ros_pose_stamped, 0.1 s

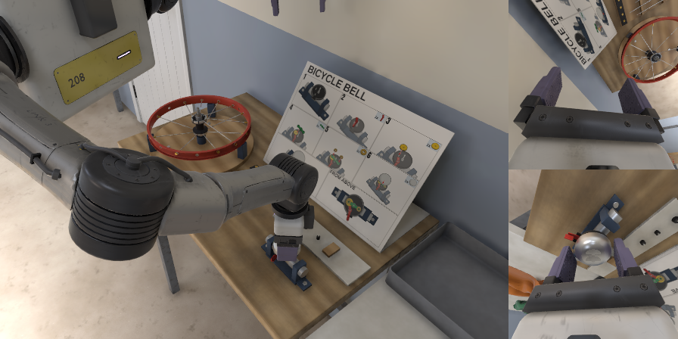R 498 4 904, 0 0 -100, -42 91 0, 62. L 334 377 1239, 15 -7 -99, -92 -37 -12, 94. Base. Camera 695 -476 1539, -38 66 -65, 87 49 -1
right_pose: {position: {x: 0.4983, y: 0.0039, z: 0.9041}, orientation: {x: -0.216, y: 0.976, z: 0.000, w: 0.002}}
right_gripper: {position: 0.0620}
left_pose: {position: {x: 0.3341, y: 0.3773, z: 1.2389}, orientation: {x: -0.824, y: 0.560, z: -0.083, w: 0.014}}
left_gripper: {position: 0.0940}
base: {forward: 0.0000, left: 0.0000, turn_left: 0.000}

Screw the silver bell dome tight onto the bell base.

right_pose: {position: {x: 0.4974, y: 0.0034, z: 0.9041}, orientation: {x: -0.224, y: 0.975, z: 0.000, w: 0.002}}
right_gripper: {position: 0.0580}
left_pose: {position: {x: 0.3338, y: 0.3772, z: 1.2388}, orientation: {x: -0.824, y: 0.560, z: -0.083, w: 0.014}}
